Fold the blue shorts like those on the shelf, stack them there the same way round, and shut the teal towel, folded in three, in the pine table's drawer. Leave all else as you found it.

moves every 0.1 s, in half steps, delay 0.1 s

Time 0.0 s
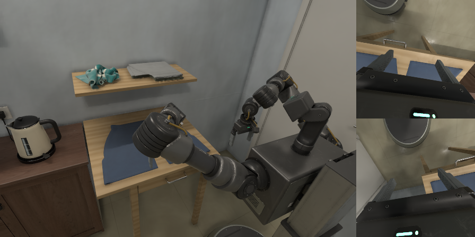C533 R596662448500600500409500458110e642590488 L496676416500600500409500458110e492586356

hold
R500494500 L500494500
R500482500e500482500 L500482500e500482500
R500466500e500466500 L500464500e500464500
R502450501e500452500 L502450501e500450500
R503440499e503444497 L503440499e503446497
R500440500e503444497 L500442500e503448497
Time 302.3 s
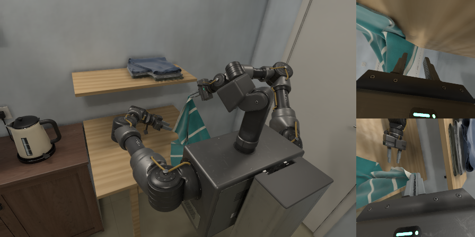C533 R528625502436562544469426560003e633578482 L502686507582550528467501594043e454632421

L526514510
L529516509
L527516508
L527516506
L524516505
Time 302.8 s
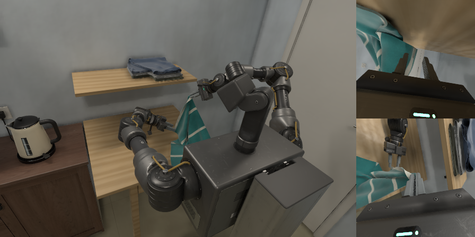C533 R528625502436562544469426560003e633578482 L509690509582550528468500595038e459635424

L518512503
L514508502500500500492
L509504499
L505502497500500500485
L502500494
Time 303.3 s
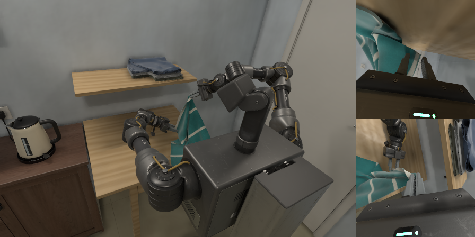C533 R528625502436562544469426560003e633578482 L513692510582550527468500595024e461636424

L502500494500500500492
L502500494
L502500494500500500493
L502500494500500500494
L502500494
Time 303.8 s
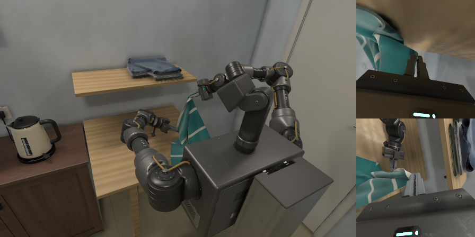C533 R528625502436562544469426560003e633578482 L513692509582550528468500595005e459636423

hold
hold
hold
L500498500500500500495
hold
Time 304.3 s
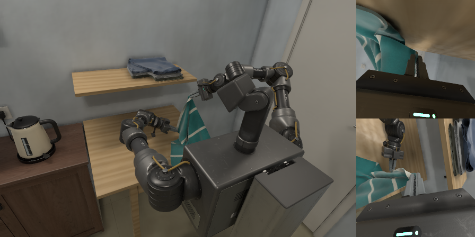C533 R528625502436562544469426560003e633578482 L513692508582550528468500595004e459636423

hold
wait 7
R501498498 L494494494499498502500
R501496496500500500500 L483488486501498504500
R504492495498500499500 L472478477503496509500
R503488490 L465472470505496512500
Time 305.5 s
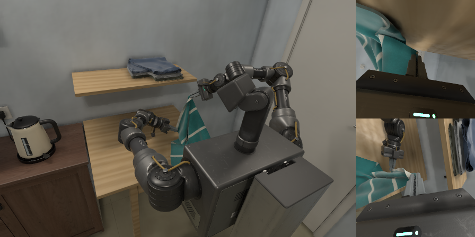C533 R528624501436563544469426560003e633578482 L511691507581552529467499594003e454634420

R505486489496500499500 L459464464505496512500
R505484489 L456458461504496514500e433452458
R505482489496500499500 L456456459504496514500e435448459
R505480489496500499500 L458454460503494516500
R506478487496500499500 L461452458503494516500
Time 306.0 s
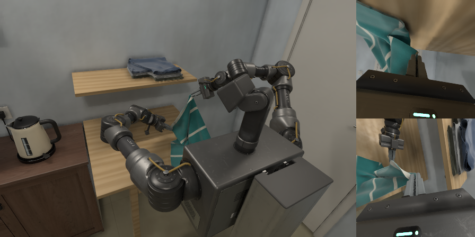C533 R530621499436564542468428562003e634575480 L502682498573559534464492593003e438623410

R506478487497500497500 L461448458505496516500
R506478487497500497500 L464448460506496514500
R506478487496500499500 L466446460506496514500
R506476487496500499500 L468444461503494516500
R507474485496500499500 L470442461503494516500
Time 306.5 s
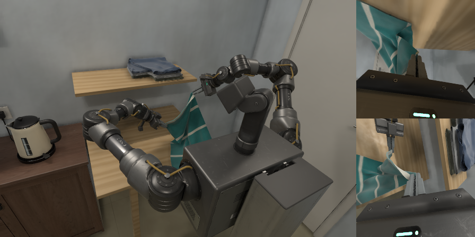C533 R531616496437567540467431564003e635572478 L493670488563567539461484591003e429611399

R507474483496500499500 L474440461505494516500
R507474483496500499500 L476440461505494516500e481444461
R507472485494500498500 L478436462503494516500e487438462
R507470485495500496500 L480434464501494517500e492434464
R507468485493500496500 L482430463500494519500e500432466
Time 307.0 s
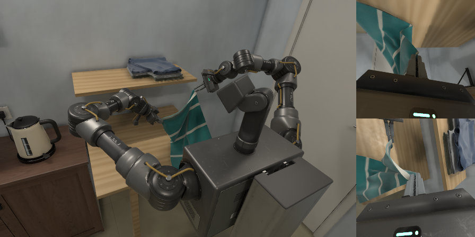C533 R533610493438569538466434567003e635568475 L488655479552573545459475588003e425598390

R505460485493500496500 L482424463502492521500e504428466
R505456483492500498500 L483418461502492521500e509424465
R505454483492500498500 L483416461500492521500e514424467
R507454483493500496500 L485414462500492519500e519424466
R507452483493500496500 L487410462500492519500
